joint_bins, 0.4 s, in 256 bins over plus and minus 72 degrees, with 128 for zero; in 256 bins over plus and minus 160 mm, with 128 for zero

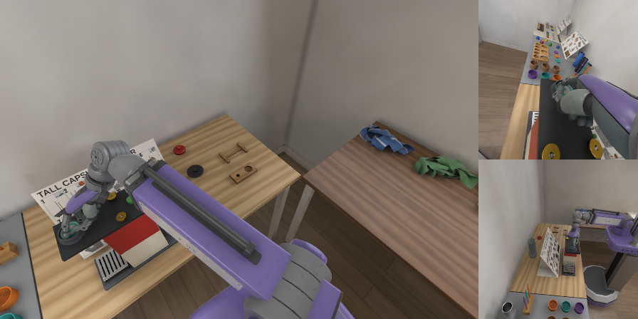R joints -22 99 3 36 -83 -41, 468 309 305, -25 9 -96, 35 94 0, 0, tips 33 78 94, 29 111 116, 6 29 74, -8 26 69, -19 29 65. Torso joints 717. Base. Camera 21 129 894, 55 -36 -75, -55 -84 0

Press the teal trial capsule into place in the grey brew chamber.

128 127 133 129 128 128 0 128 128 128 128 128 128 128 128 128 128 128 128 128 128 128 128 128 128 128
